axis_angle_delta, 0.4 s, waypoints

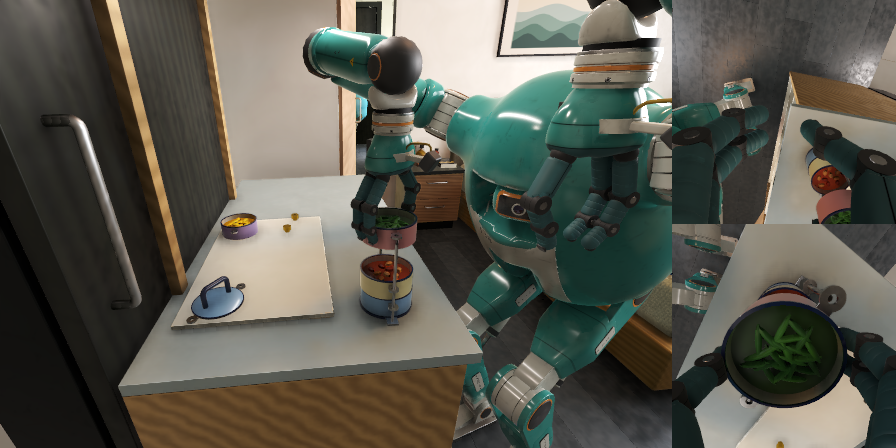R 412 -11 854, -1 -1 -100, 96 29 -1, 83, tips 0 -51 146, 12 49 147, -12 50 147. L 337 218 916, 0 1 -100, 98 -20 0, 27, tips 0 23 146, 12 -21 147, -12 -21 147. Base. Camera 694 406 1077, -37 -83 -41, -91 42 -2

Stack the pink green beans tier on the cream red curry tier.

right position: 0.0 0.0 -0.7; gripper: 6.9; thumb: 0.0 3.6 -0.6; index: 0.0 -3.0 -0.4; middle: 0.0 -2.7 -0.3
left position: 0.0 0.0 0.0; gripper: 2.8; thumb: 0.0 0.0 -0.1; index: 0.0 0.0 0.0; middle: 0.0 0.0 0.0
base: 0.0 0.0 0.0
